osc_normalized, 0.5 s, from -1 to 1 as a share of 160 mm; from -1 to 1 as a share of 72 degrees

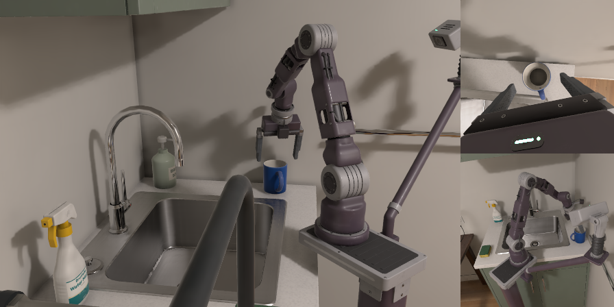R 512 -144 1041, 30 -16 -94, -47 -88 0, 110. Camera -534 775 1520, 78 -54 -32, -58 -82 -2

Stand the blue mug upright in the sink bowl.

[0.096, -0.043, -0.355, 0.001, 0.001, 0.052, -1.00]
